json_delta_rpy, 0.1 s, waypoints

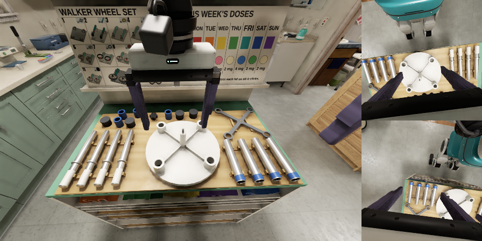R 280 -339 322, 0 0 -100, 0 100 0, 128. L 373 -2 274, 0 0 -100, 0 100 0, 128. Base. Head -3 44. Camera 152 -4 493, 72 -3 -69, -5 -100 0

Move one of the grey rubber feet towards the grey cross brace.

{"right": {"position": {"x": 3.0, "y": -2.4, "z": -1.5}, "rotation": {"roll": 1.4, "pitch": -0.8, "yaw": -3.1}}, "base": {"forward": 0.3, "left": 0.0, "turn_left": 0.0}, "head": {"pan": -0.1, "tilt": -0.2}}
